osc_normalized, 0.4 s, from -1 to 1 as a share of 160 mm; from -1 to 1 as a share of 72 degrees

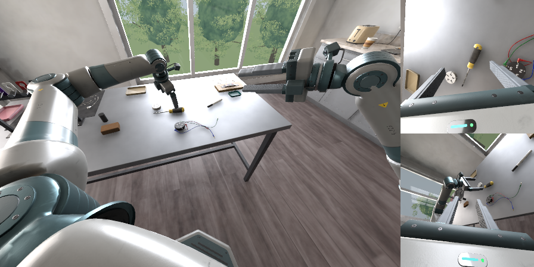R 573 70 1200, 20 93 -31, 27 -36 -89, 50. L 694 478 970, 38 16 -91, -42 -85 -33, 128. Camera 129 34 1395, 63 28 -72, 40 -92 0

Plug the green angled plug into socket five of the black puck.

[0.000, 0.000, 0.000, 0.000, 0.000, 0.000, 0.22, 0.000, 0.000, 0.000, 0.000, 0.000, 0.000, -1.00]
